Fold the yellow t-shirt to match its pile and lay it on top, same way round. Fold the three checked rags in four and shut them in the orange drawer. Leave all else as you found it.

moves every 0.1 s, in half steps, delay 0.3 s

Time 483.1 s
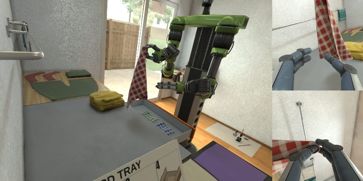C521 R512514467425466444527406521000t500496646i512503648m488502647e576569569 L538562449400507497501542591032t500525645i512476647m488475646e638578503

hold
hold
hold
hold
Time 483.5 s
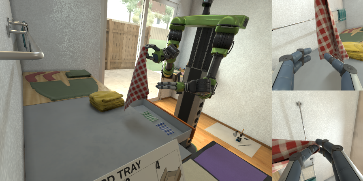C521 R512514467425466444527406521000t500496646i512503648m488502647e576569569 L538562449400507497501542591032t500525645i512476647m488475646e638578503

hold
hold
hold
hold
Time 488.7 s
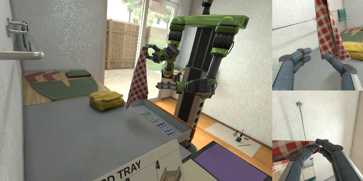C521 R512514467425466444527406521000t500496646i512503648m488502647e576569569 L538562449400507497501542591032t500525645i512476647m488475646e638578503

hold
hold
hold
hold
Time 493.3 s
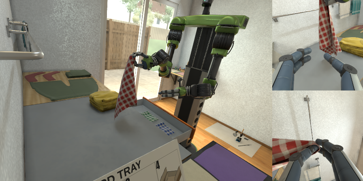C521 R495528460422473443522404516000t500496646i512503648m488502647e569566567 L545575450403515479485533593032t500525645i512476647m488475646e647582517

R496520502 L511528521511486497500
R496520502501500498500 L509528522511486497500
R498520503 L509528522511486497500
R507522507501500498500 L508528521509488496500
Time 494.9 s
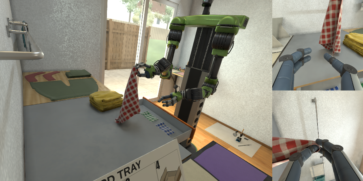C521 R503544464421478442518402513000t500496646i512503648m488502647e575572575 L550594462415528456458513590032t500525645i512476647m488475646e661582537

R535514520 L501516522506494499500
R536514518502500497500 L501516522506492499500
R535514520 L502514523504492498500
R533516519502502497500 L502514523504492498500
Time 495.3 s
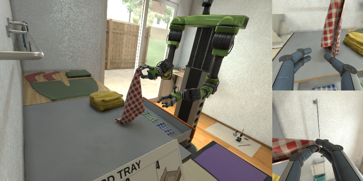C521 R509547467421479442517402512000t500496646i512503648m488502647e578574579 L550597466416530454455511589032t500525645i512476647m488475646e664581539

R535516520 L502514523506494499500
R536516518501500498500 L501516522506494499500
R533514519501500498500 L502514520506494499500
R523510512 L502510515
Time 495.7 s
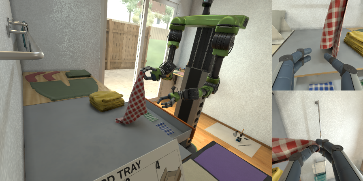C521 R515550470421481442515402511000t500496646i512503648m488502647e580576582 L551600469419533451451509587032t500525645i512476647m488475646e667581541

R512504507
L500500504500498500500
hold
hold
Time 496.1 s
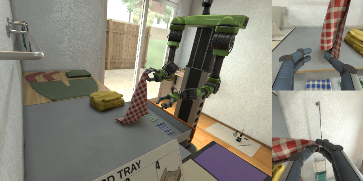C521 R519552472420482442514402510000t500496646i512503648m488502647e582577585 L551602471420534450449507586032t500525645i512476647m488475646e669580541

hold
hold
hold
hold
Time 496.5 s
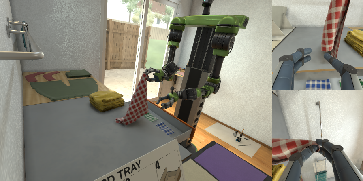C521 R519552472420482442514402510000t500496646i512503648m488502647e582577585 L551602471421534449448507585032t500525645i512476647m488475646e669580541

hold
hold
hold
hold
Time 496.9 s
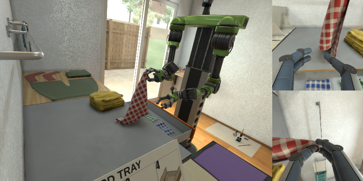C521 R519552472420482442514402510000t500496646i512503648m488502647e582577585 L551602471421534449448507585032t500525645i512476647m488475646e669580541

hold
hold
hold
hold
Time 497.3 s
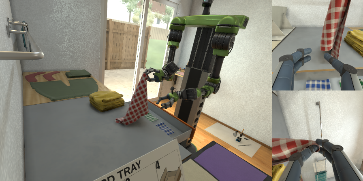C521 R519552472420482442514402510000t500496646i512503648m488502647e582577585 L551602471421534449448507585032t500525645i512476647m488475646e669580541

hold
hold
hold
hold
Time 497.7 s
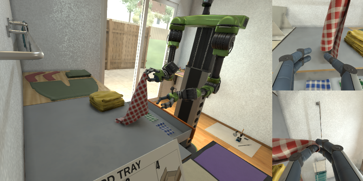C521 R519552472420482442514402510000t500496646i512503648m488502647e582577585 L551602471421534449448507585032t500525645i512476647m488475646e669580541

hold
hold
hold
hold
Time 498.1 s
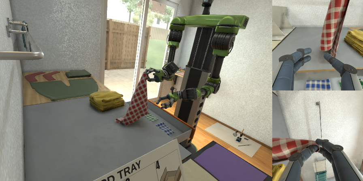C521 R519552472420482442514402510000t500496646i512503648m488502647e582577585 L551602471421534449448507585032t500525645i512476647m488475646e669580541

hold
hold
hold
hold
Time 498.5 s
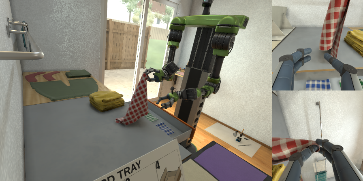C521 R519552472420482442514402510000t500496646i512503648m488502647e582577585 L551602471421534449448507585032t500525645i512476647m488475646e669580541

hold
hold
hold
hold
hold
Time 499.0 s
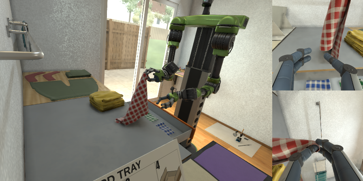C521 R519552472420482442514402510000t500496646i512503648m488502647e582577585 L551602471421534449448507585032t500525645i512476647m488475646e669580541

hold
hold
hold
hold
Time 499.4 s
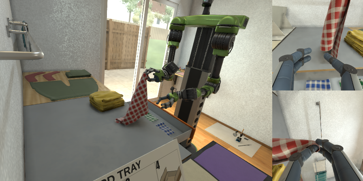C521 R519552472420482442514402510000t500496646i512503648m488502647e582577585 L551602471421534449448507585032t500525645i512476647m488475646e669580541

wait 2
R502498504501500498500 L503500502
R508502503502500497500 L508506503499500502500
R515504502503502495500 L515512502
R519508500504504493500 L518518502500498504500
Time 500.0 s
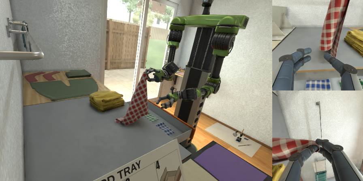C521 R519552472420483442514402510000t500496646i512503648m488502647e582577585 L551602471421534449449507585032t500525645i512476647m488475646e669580541

R522508499504504493500 L521518501500496504500
R522510499505504492500 L521520501500496504500
R521510501505504492500 L521520501500498504500
R521510501505504492500 L521520501499498506500
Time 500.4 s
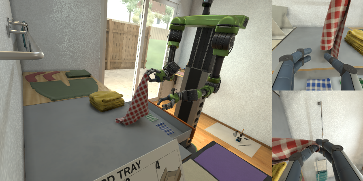C521 R522554471419487443511401508000t500496645i512503648m488502647e582576584 L553604471421533449448506585032t500525645i512476647m488475646e670580543

R521510501504504493500 L521520501
R522510499504504493500 L521520501500496504500
R521510501505504492500 L521520501500496504500
R522510499505502492500 L521520501500496504500
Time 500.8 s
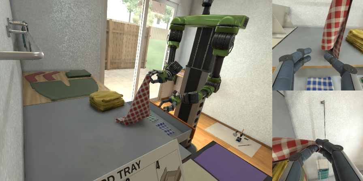C521 R525556471417492444506400505000t500496645i512503648m488502647e583576582 L556608471420530448446505584032t500525645i512476647m488475646e672579545

R521510501505502492500 L519520503500498504500
R523512500505504492500 L517518503499498506500
R525512502505504492500 L513518506
R528514501505506492500 L511518509500496504500
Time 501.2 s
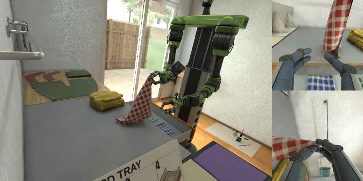C521 R529558471416497446502400502000t500496645i512503648m488502647e584575581 L560611471421528446445504583032t500525645i512476647m488475646e673579548

R528514501505504492500 L511516509500496504500
R528516501506506490500 L510516511499496506500
R527516503506504490500 L511518509
R528514501506504490500 L510518511499498506500
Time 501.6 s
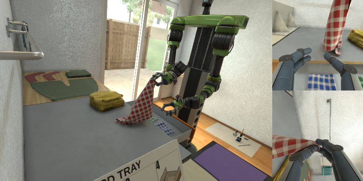C521 R533561471415503448497400499000t500496645i512503648m488502647e585575579 L562614472421526445443502582032t500525645i512476647m488475646e674578549

R527514503505504492500 L511518509
R526514500505506492500 L511516509499496506500
R525514502505506492500 L509514508
R518510502 L507510507
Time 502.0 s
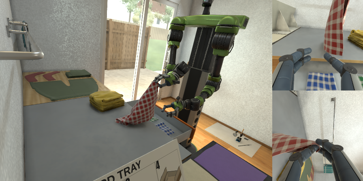C521 R537564470414510450492400495000t500496645i512503648m488502647e587574577 L563618473421523444442501582032t500525645i512476647m488475646e675578550

R510504504
hold
L500500504
hold
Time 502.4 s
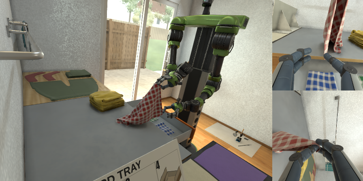C521 R541566470413514453488401493000t500496645i512503648m488502647e588573575 L565620474421521442441500581032t500525645i512476647m488475646e675577550

hold
hold
hold
hold
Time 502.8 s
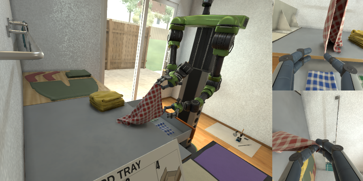C521 R541566470413514453488401493000t500496645i512503648m488502647e588573575 L565620474421521442441500581032t500525645i512476647m488475646e675577550

hold
hold
hold
L499498506500502500500
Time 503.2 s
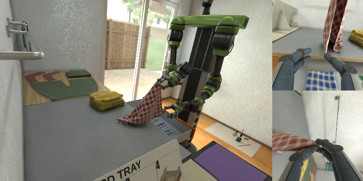C521 R541566470413514453488401493000t500496645i512503648m488502647e588573575 L565620474421521442441500581032t500525645i512476647m488475646e675577550

L497498512501504498500
L494498517502504497500
L493500519505504496500
L489500517505506496500
L487500513504506493500
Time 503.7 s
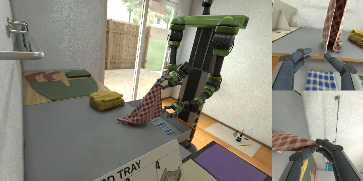C521 R541566470413514453488401493000t500496645i512503648m488502647e588573575 L564620475421522443442500581032t500525645i512476647m488475646e676577550

L484500511504506493500
L484502511504506493500
hold
L494500506
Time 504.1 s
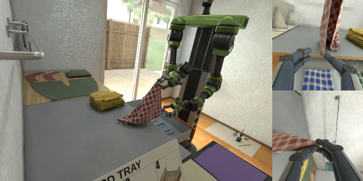C521 R541566470413514453488401493000t500496645i512503648m488502647e588573575 L562620477420526446444500583032t500525645i512476647m488475646e676578549

hold
hold
hold
L503498507500498500500t500507500i500493500m500494500
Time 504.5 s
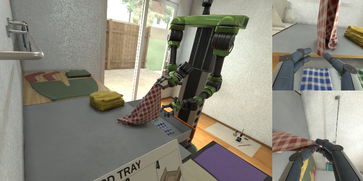C521 R541566470413514453488401493000t500496645i512503648m488502647e588573575 L561621478419528449446500584032t500525645i512476647m488475646e675578548

L505496510501496498500
L509494513501494498500m500494500
L510494514499492497500
L510494514500492500500
L509494515500492500500
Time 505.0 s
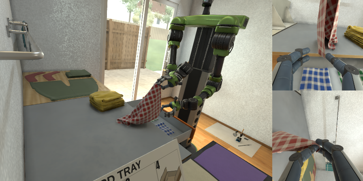C521 R541566470413514453488401493000t500496645i512503648m488502647e588573575 L561620479420529447445500583044t500531646i512470647m488470646e677577548

hold
hold
hold
hold
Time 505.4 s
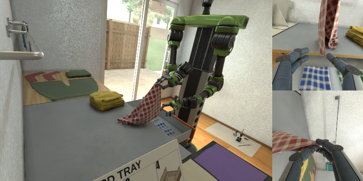C521 R541566470413514453488401493000t500496645i512503648m488502647e588573575 L563620481423530444441500581046t500532645i512469647m488469646e681576549

hold
hold
hold
hold
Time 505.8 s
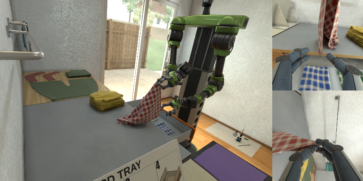C521 R541566470413514453488401493000t500496645i512503648m488502647e588573575 L563620481423530444441500581046t500532645i512469647m488469646e681576549

hold
hold
L493502503498498499500
L487504506499498497500
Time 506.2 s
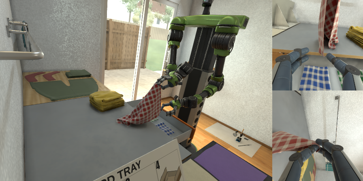C521 R541566470413514453488401493000t500496645i512503648m488502647e588573575 L563620481423530444441500581046t500532645i512469647m488469646e681576549

L480506509499496497500
L479506508501496498500
L479506503501496498500
L479504499501496498500
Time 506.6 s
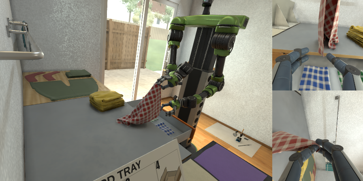C521 R541566470413514453488401493000t500496645i512503648m488502647e588573575 L561620481424530443440501580046t500532645i512469647m488469646e681577547

L482504496501496498500
L482504496501496498500
L483504494501496498500
L483504494
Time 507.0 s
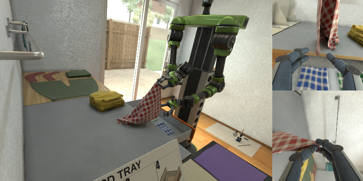C521 R541566470413514453488401493000t500496645i512503648m488502647e588573575 L557621481426531441438501578046t500532645i512469647m488469646e680578544

L486502496501498498500
hold
hold
L501498503
